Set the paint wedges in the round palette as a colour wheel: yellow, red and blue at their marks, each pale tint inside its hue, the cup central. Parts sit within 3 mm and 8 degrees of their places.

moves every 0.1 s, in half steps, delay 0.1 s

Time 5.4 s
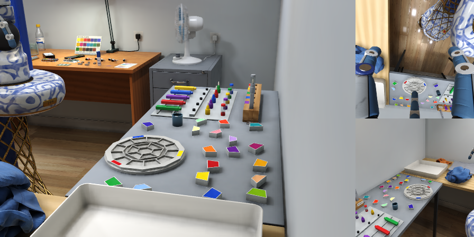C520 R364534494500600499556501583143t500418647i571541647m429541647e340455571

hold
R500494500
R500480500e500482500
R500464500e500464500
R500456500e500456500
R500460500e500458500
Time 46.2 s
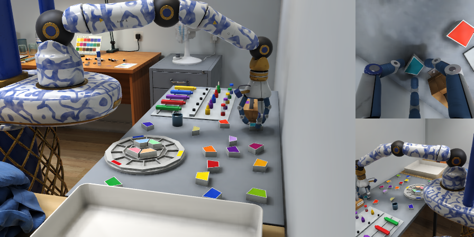C520 R565610533500600500495500600045t500469647i526515647m474515647e490518528

Rt500501500i499499500m501500500
Rt500504499i496498499m504498499
hold
Rt500503499i496498499m504497499
Rt500502500i496498499m504498499
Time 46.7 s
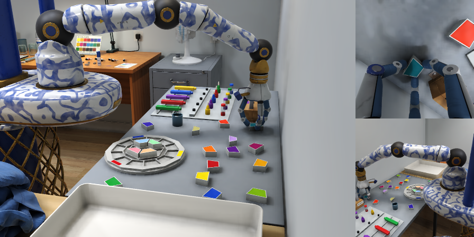C520 R565611533500600500495500600037t500473646i523513646m477513646e490518528

hold
hold
hold
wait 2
R500482500
R498464498500502500500
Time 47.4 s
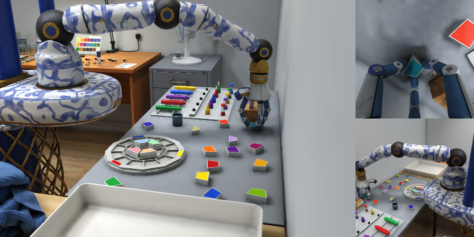C520 R565610533500600500495500600036t500474646i522512646m477512646e490517528

R485452495500514500500
R472448491500530500500
R453454484500552502500e475412506
R435464479500574502500
R424480473500586500500
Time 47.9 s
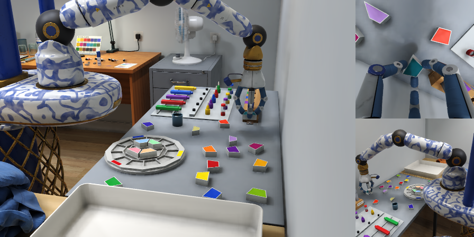C520 R556598530500600500532500595036t500474646i522512646m477512646e484496529

R416494472500594500500
R416498472500596502500
R416498470500596502500
R416500470500594502500
R414500472500594502500
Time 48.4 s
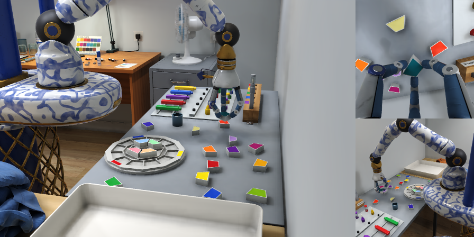C520 R533597522502600501594498533036t500474646i522512646m477512646e474478532

R414498472501596504500
R416498472501596504500e469470520
R418500472500594502500e471472519
R418500472500594502500
R416498470500596502500
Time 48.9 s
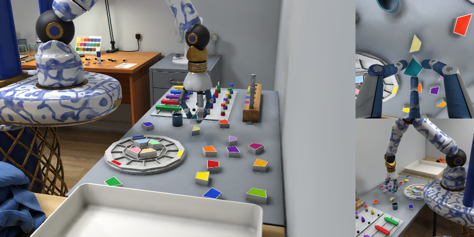C520 R512597516502600501589499454036t500474646i522512646m477512646e466471535

R416498472500594502500
R414500472500594502500
R416500472501594504500
R422500473501590504500
R429502478500580502500
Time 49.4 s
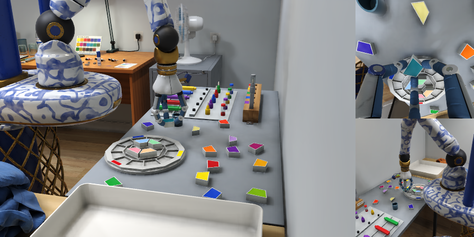C520 R486597507501600502510501400036t500474646i522512646m477512646e458463534

R446508483500560502500
R465516488500538502500e507506495
R483522495498518502500e515512495
R494520499e517512491
R500512498500500500500e511508492
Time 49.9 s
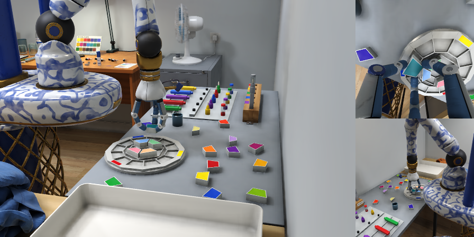C520 R478601505501600501477501403036t500474646i522512646m477512646e459463531

hold
hold
hold
R500506502
R500514502502500498500
R500518500
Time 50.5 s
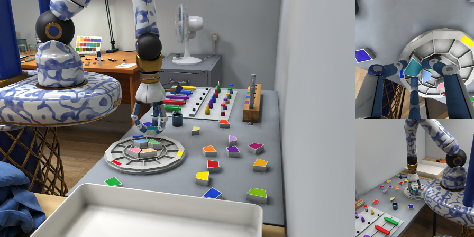C520 R478603505501600501477501403036t500474646i522512646m477512646e461464530

R500520498
R500518500
R500516502i497499499m503499499
R500510500i499500500m501500500
R500506500t500499500i501500500m499500500
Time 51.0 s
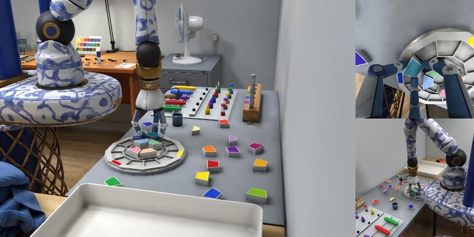C520 R478608505502600502477502403035t500474646i522512646m477512646e464467524

Rt500498500i501501500m499501500
Ri501501500m499501500
Rm499501500
hold
R500496500i501501500
R500482500t500499500i502501500
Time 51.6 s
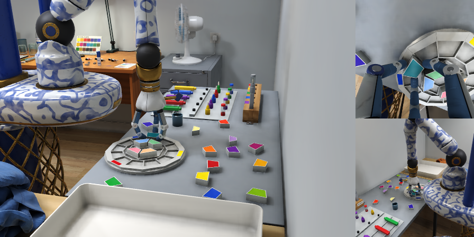C520 R478609505502600502477502403039t500472646i524513646m475513646e465467523

R502466502500502500500t500496500i503502500m498502500
R509458506500512500500t500496501
R523460514500528500500m498502501
R539476524498550502500
R553492533498570502500i501501500
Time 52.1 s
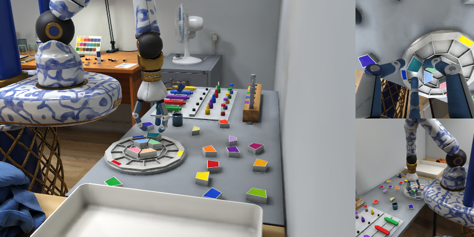C520 R481599507502600502462503407046t500468647i527515646m473515646e459464537

R564500542500584502500
R569500545500590502500
R569500545498592502500
R569500545498592500500
R566500541500586500500e507550566
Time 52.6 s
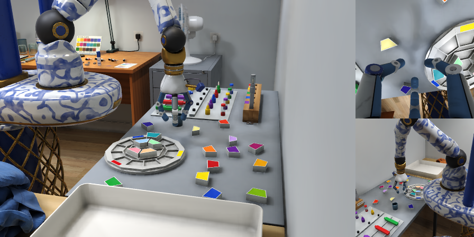C520 R499599518500600500407500463047t500468647i527516646m473516647e462476558

R560502538500578500500
R544516529500560500500
R527530518500540500500
R514534508500520498500
R505528503500506498500
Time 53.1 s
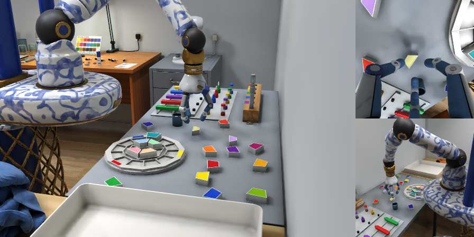C520 R511603526499600500401499516047t500468647i527516646m473516647e465486567

R500516500
hold
hold
hold
R500504500500496500500
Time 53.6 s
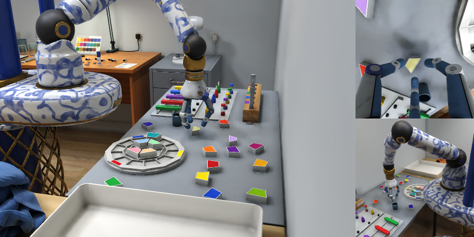C520 R511607527500600500402500519047t500468647i527516646m473516647e466488567

R498510502500494500500
R500516502
R500520500t500503500i498499501m503498500
R500516500t500505500i496498501m504498500
R498510500t500502500i499499500m501499500
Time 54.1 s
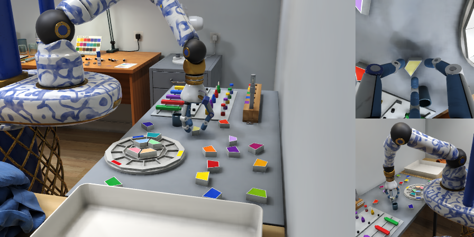C520 R512611527500600500401500516043t500471647i526515647m475514647e468491566

Rt500505499i495497498m506497498
R500500498t500501500i498499500m501499500
hold
Rt500504500i497498500m503498500
R500500500t500505500i496498500m504498500
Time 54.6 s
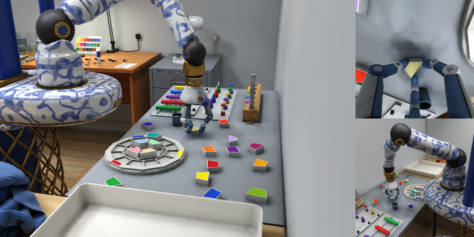C520 R511611527500600500401500516037t500474647i523513647m477513647e468491566

Rt500505500i495497500m505498500
Rt500499500m499500500
Ri495497500m499500500
Rt500505498i497497498m504497498
Rt500508498i495497498m507496498
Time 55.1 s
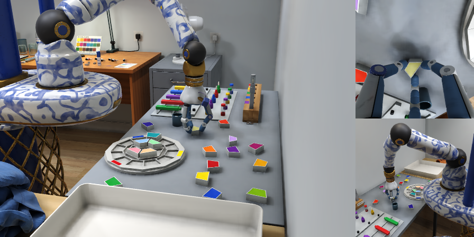C520 R511611527500600500401500516032t500474647i518511647m479512647e468491566

Ri497497498m506496498
hold
Ri497496498m502496499
hold
hold
R500482500
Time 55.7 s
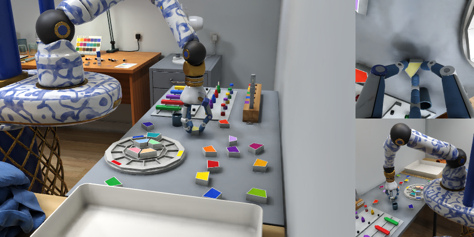C520 R511611527500600500401500516029t500476647i518512646m482512646e468491566

R500464498500498500500
R495452493500486500500
R489450486500470500500
R483454475500446502500m504496498
R477464463500426502500e490460465
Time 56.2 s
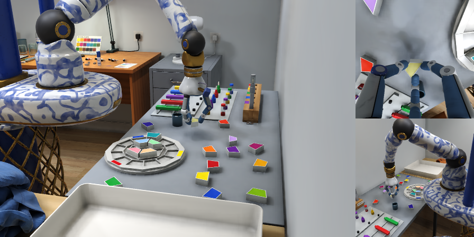C520 R510601524500600500400500500029t500476647i518512646m482512646e464481563

R472482456500414500500
R472494454502408500500
R471498452500404502500
R469500453500404502500
R469500453502402500500
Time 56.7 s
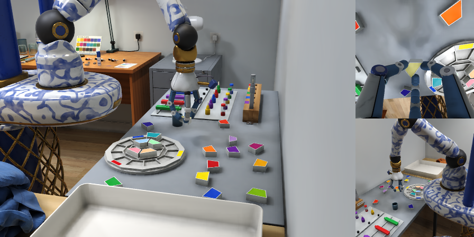C520 R502597512500600500434500425029t500476647i518512646m482512646e464472547

R469500453502402500500
R469498453500404500500
R470498455500404500500
R469500453502404500500e493484438
R471500452502404500500e491488437
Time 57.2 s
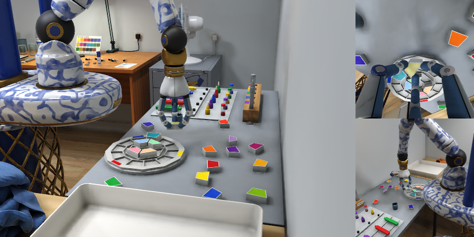C520 R494597499500600500519500402029t500476647i518512646m483512646e462465528

R470500455502404502500
R470498455502404500500
R472500454502410500500
R475502460500420500500
R481508471500438500500
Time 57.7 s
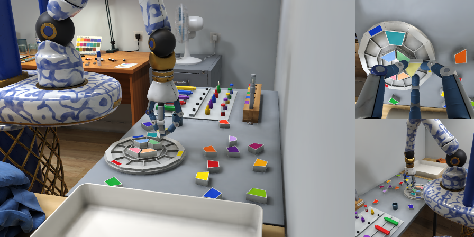C520 R486597487500600501588501452029t500476647i518512646m483512646e458463511

R489514482500460500500
R494520491500480500500
R497520496
R500512500500500500500
R500504500500500500500
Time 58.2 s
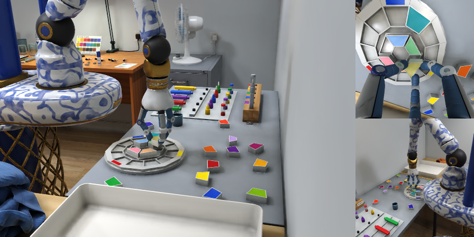C520 R484602483499600501597501476029t500476647i518512646m483512646e459465506

hold
hold
R498506500
R498514500
R500518500
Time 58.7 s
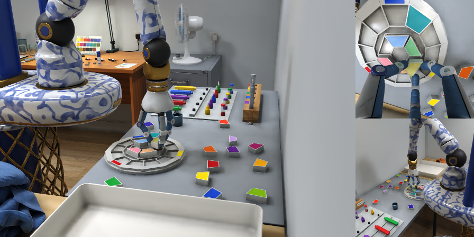C520 R483603483499600501597501476029t500476647i518512646m483512646e460466505

R500520502m502496499
R500518502
R500516500t500505498i498497499m502497499
R498510500t500502500i499499500m501499500
R500504500t500499500i501500500m500501500
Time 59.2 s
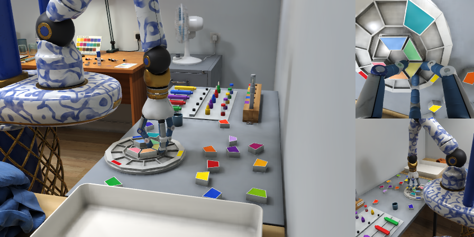C520 R483608483499600501597501477029t500476647i518512646m482512646e463469503

R500502500t500498500i501501500m499501500
Rt500498500i502501500m498501500
Rt500498500i503501500m497501500
Rt500496500i505502500m495502500
Rt500497499i505501500m495501500
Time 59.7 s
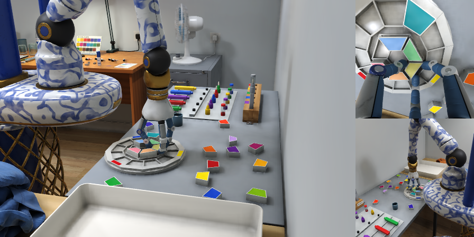C520 R483608483499600501597501476036t500472648i520514646m480514646e463469502

Rt500499499
R500494500
R500480500i501500500
R506464497500494500500t500498500i504502500m496501500
R521458494500482500500
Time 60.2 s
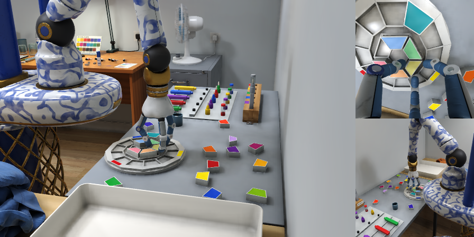C520 R484604483500600501598500478042t500471647i525515646m476515646e460466504

R543464488500468500500t500498500i503501500m497501500
R573480479500446500500
R596494471502428500500
R610500466502418500500e536542475
R616502465500412498500
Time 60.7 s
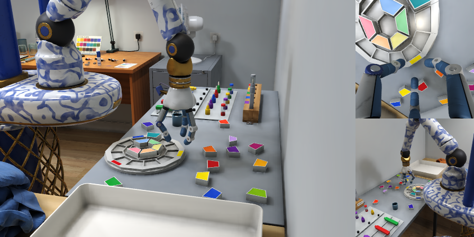C520 R502599478499600501597501524047t500469647i527516647m473515647e462468504

R620502465499410496500
R620500465501410496500
R620500465502410498500
R618502467500412498500
R612502468499418496500
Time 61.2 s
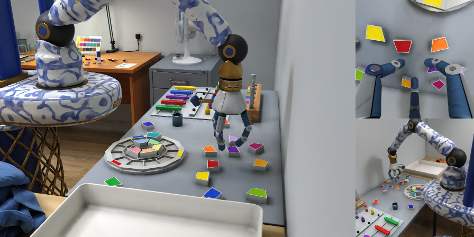C520 R534599468498600501546500589047t500469647i527516647m473515647e473486494

R599506472499426496500
R573522479499444496500
R547534488501466496500
R521534494502484498500
R506528499500496498500
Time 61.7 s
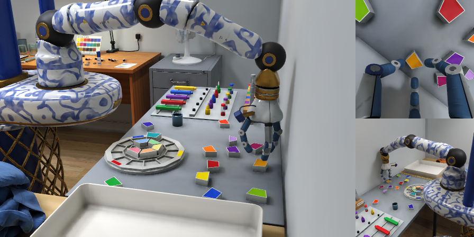C520 R554604462499600501495499600047t500469647i527516647m473515647e482513489

R502516502
hold
hold
R496502499
R493506497500498500500
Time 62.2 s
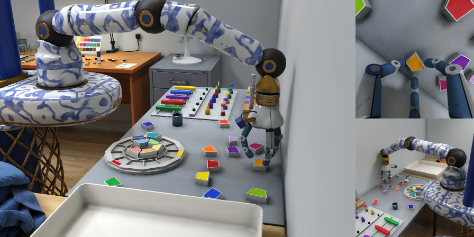C520 R554607462500600500494500600047t500469647i527516647m473515647e482517489

R495514497
R500520500t500503500i498499500m502499500
R500518500t500502499i497499499m503499499
R500512500t500504499i495497499m505497499
Rt500500501i500501500m500501500
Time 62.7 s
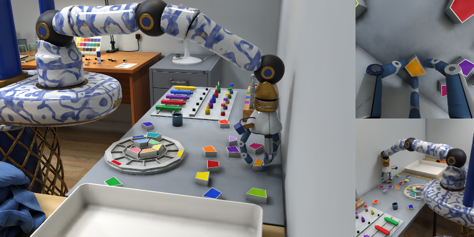C520 R553611462500600500494500600042t500471646i525514646m475514646e483519488

Rt500503499i497498499m503498499
Rt500501501i500500501m500500501
Rt500506500i494497501m506497501
Ri497498501m504498501
Rt500503498i496498498m504497498
Rt500502498
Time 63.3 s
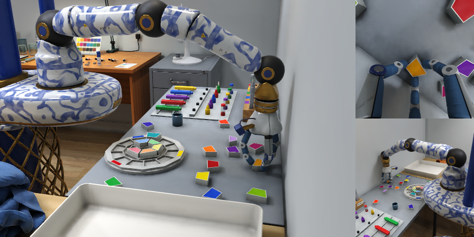C520 R554611462500600500494500600035t500475647i521513647m478514647e483519488

Ri499499499
hold
Rm502498499
hold
R500496500
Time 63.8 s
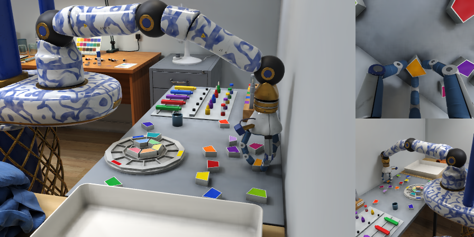C520 R554611462500600500494500600035t500474646i521512646m478513646e483519488

R500482500
R498466500500502500500
R488454502500514500500
R478448504500532500500
R464454504500554500500
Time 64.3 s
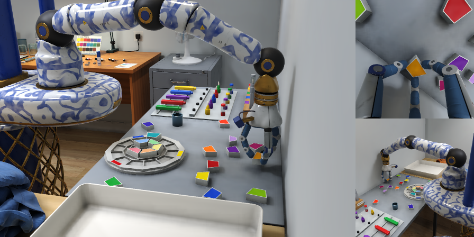C520 R552603462500600500501500600035t500474646i521512646m478514646e481508489

R452466506500574500500
R443482508500586502500i498500499m502496499e482428524
R437494511500592502500
R437498509500596502500m503496499
R434498507500598502500
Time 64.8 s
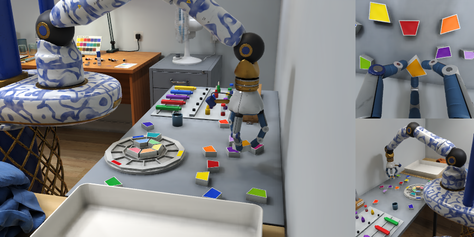C520 R540597464501600500563500578035t500474646i521513646m477513646e476492493

R437498509500598502500
R437498511500596502500
R437500509500596502500
R437500509500596500500
R437500509500596500500
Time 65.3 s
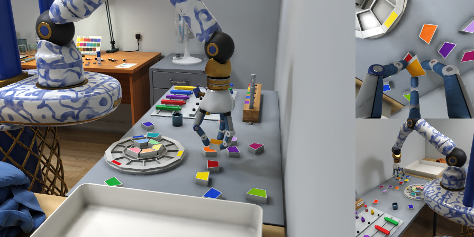C520 R520597467501600500599499488035t500474646i521513646m477513646e471478502

R437498509502596502500
R437498509502596502500i500499500e489480532
R437498509500596502500
R437498511500596502500
R439500509500596502500
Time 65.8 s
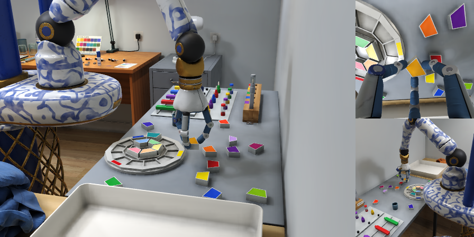C520 R503597470501600500551500414035t500474646i521512646m477513646e467472510

R441500508502590502500
R447500509502580502500
R458508505500560502500
R474516503500540502500
R488520502500520502500
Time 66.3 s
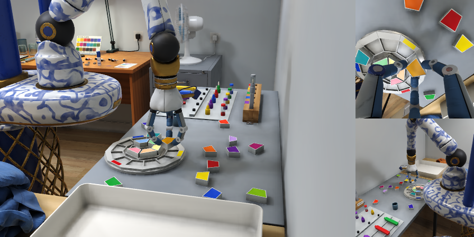C520 R489598472501600501481501402035t500474646i521512646m477513646e466470512

R494522501
R500514500500500500500
hold
hold
hold
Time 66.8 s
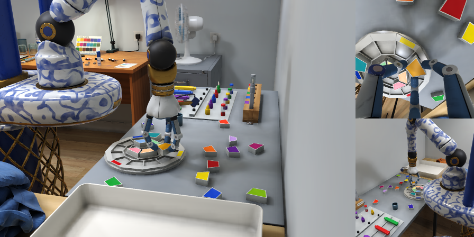C520 R488602472501600501475501403035t500474646i521512646m477513646e467471511

R498506500498498500500
R496514501496494501500
R496518501496496501500
R498520498
R500520498
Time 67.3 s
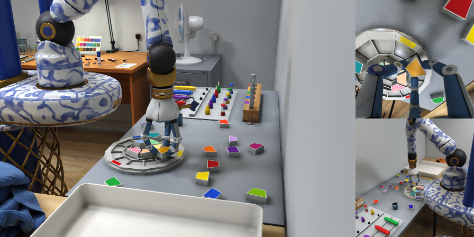C520 R487606472500600499477499403035t500474646i521512646m477513646e469473510

R500516500m503498499
R500510500t500501500m501499500
R500504500t500499500i501500500m499500500
Rt500498500i501501500m499501500
R500502500t500498500i502501500m498501500
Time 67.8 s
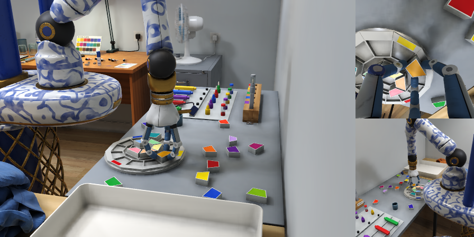C520 R487608472501600499477499403037t500473646i522512646m476513646e470475509

hold
Rm499500500
R500496500i502501500
R500482500t500499500m499500500
R502466498500498500500t500497500i504502500m498502500
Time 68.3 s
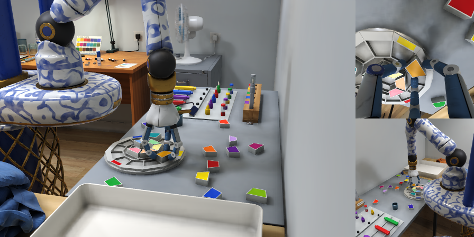C520 R488607472501600499477499403041t500472646i524514646m475514646e469474510

R514458489500492500500
R530458476500484500500i503502501
R553476456500472498500
R573492440499462496500
R585500430499456496500
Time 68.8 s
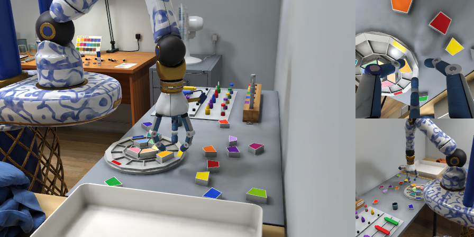C520 R499599463502600499498499400047t500469646i528516647m473516646e469474508

R592500425499450496500e530552454
R594500423499450494500e528558450
R596502422499450494500
R596502422497450494500
R594502423497450492500
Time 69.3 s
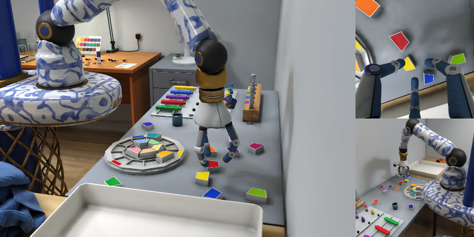C520 R524599442505600500543497410047t500469646i528516647m473516646e477492494

R591502427497452492500
R582504435497456492500
R562520450497468492500
R541534466497478494500
R522536484
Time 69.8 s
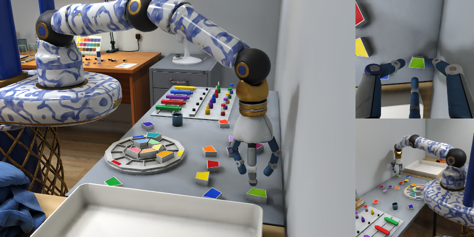C520 R542602427509600500570494429047t500469646i528516647m473516646e478514480

R509532494
R502518500500500498500
hold
hold
R500504498
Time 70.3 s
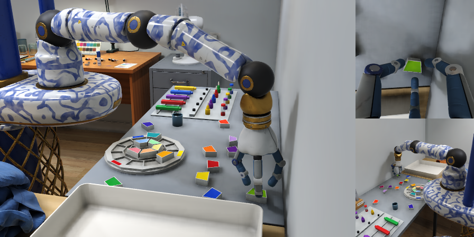C520 R544607426510600499572492431047t500469646i528516647m473516646e477525477

R499508496
R498514498500498500500
R500518500
R500518500
R500512500
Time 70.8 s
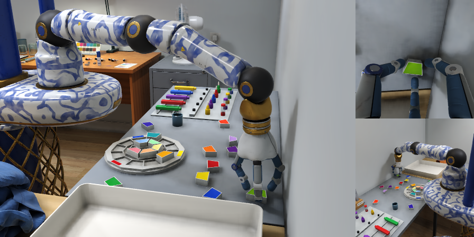C520 R543610425510600500573492432047t500469646i528516647m473516646e477528477

R500504500
hold
Rt500502500i497498500m502499500
Rt500507500i492496500m507496500
Rt500511500i489494500m510494500
Rt500511501i490494500m509494500
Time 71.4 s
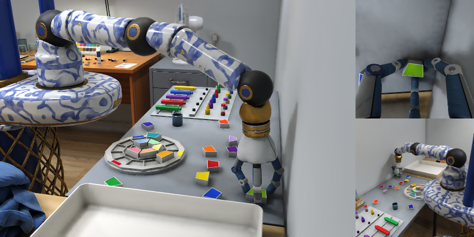C520 R543612425510600500573492432042t500471646i525515647m475515647e477529476

Rt500501499i497497498m502499499
Ri497496497
Rt500501497i496496496m502499497
Ri497497498m501499499
Rt500502499m501500499
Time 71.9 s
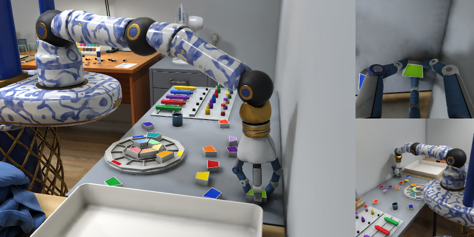C520 R543612425510600500573492432036t500473646i522513647m479512646e477529476

hold
hold
R500482500
R498464502500498500500
R488452514498488500500
